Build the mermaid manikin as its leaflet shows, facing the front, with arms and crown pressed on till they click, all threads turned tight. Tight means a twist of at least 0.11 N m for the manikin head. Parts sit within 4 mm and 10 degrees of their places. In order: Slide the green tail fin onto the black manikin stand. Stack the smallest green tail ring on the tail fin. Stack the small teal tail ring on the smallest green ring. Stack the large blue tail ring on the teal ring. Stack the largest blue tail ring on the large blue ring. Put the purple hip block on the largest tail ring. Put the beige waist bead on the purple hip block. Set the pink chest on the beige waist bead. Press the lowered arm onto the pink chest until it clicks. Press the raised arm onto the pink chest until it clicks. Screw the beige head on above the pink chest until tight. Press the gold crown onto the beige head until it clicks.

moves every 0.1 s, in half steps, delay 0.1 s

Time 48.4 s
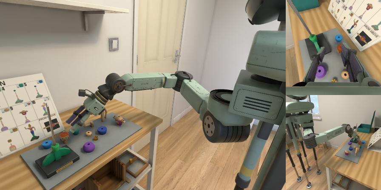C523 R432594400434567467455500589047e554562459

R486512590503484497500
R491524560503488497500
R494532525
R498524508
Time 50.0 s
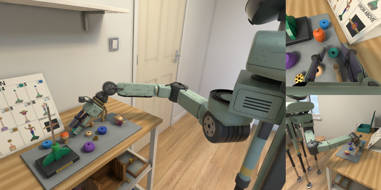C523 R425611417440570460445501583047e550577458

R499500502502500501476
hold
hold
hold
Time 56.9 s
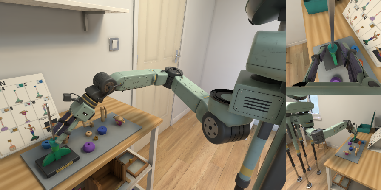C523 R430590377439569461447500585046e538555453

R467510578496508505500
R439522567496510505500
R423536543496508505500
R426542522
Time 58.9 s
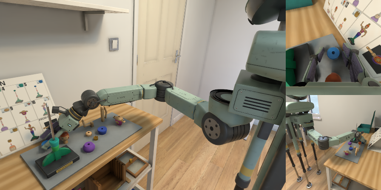C523 R405611392432564464454500589054e529572451

R502500501500500500476
hold
R500500500
hold
hold
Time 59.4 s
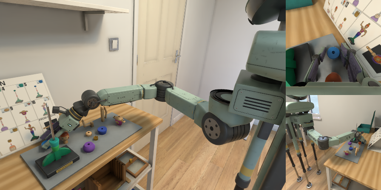C523 R405611392432564465454500589037e529572451

hold
hold
R500500500500500500492
hold
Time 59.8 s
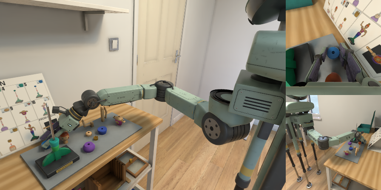C523 R405611392432564464454500589036e529572451

hold
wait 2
R500478500
R504454499
R520434496504502495500
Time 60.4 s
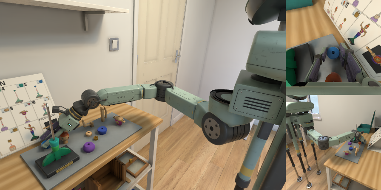C523 R405608392432564464454500589036e530570451

R538424493505502491500
R549420491506504489500
R554422488504506487500
R557418487504506487500
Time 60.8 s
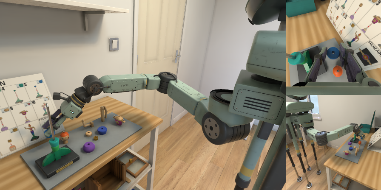C523 R412594391434568468456500590036e533559452

R555420486506504489500
R554416484504506493500
R547416479501506498500
R542416474497508501500
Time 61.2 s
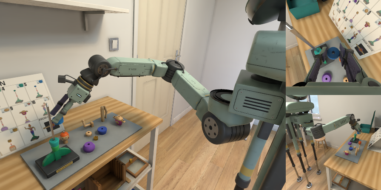C523 R426573387438574474461499592036e540541450

R539416470496508505500e518470495
R531418470494508511500e510494501
R524424470493508515500e511490499
R517440474496506513500e511484497
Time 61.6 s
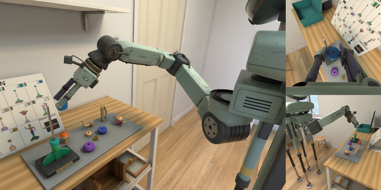C523 R433557382433570476466500594036e543537450

R511458480496504511500e502498501
R505480491e497510503
Re497506501
hold
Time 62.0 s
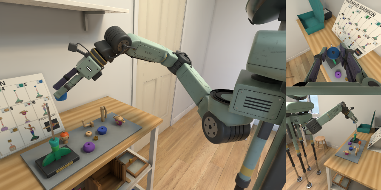C523 R436547378427564477469500595036e544536450

hold
R487500494
R473502487
R466502481
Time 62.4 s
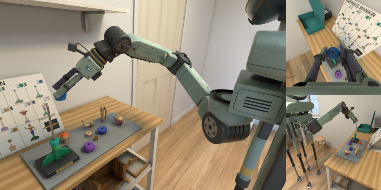C523 R434547377427564476469500595036e543536449

R464502482
R469500484e466504487
R476502488e469514492
R487508494e477522499
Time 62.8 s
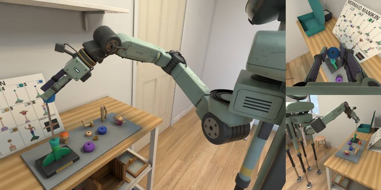C523 R427548373427565476469500595036e535536446

R496514499e488526505
R500518500e496518505
R500520500e501512504
R500522500e501510504
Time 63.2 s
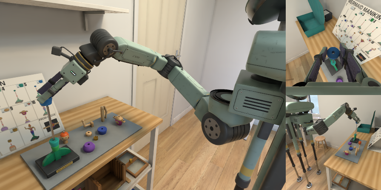C523 R425551373427564476469500595036e532540446

R502522501
R502516501
hold
hold
